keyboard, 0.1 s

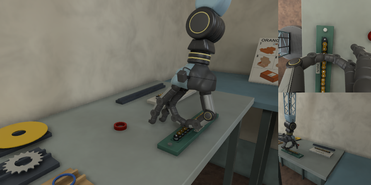R 130 262 521, -17 97 -17, -77 -2 64, 0, tips 0 -12 157, 30 91 177, 0 8 160, -30 92 178. Camera 1159, 0 30 95, 100 0 0

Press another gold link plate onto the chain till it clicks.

> a1 f4 index 0 4 -2 ring 0 4 -2
